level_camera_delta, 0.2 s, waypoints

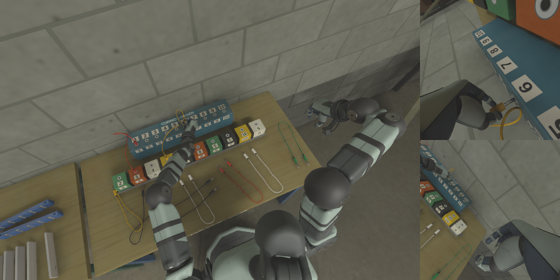R 323 681 421, 0 100 0, -38 0 93, 15, tips 13 20 104, 12 59 106, 5 36 62, -8 34 55. L -186 957 607, -59 37 72, -75 10 -66, 3, tips 12 -28 104, 13 -49 105, 5 -37 54, -8 -36 48. Base. Camera 1915, -6 89 46, 100 6 0

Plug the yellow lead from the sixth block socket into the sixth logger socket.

R500500500500500500499t499500501i500500500m500500500r500500500 L500508500501500501497t500492498i501508497m501500500r500500499
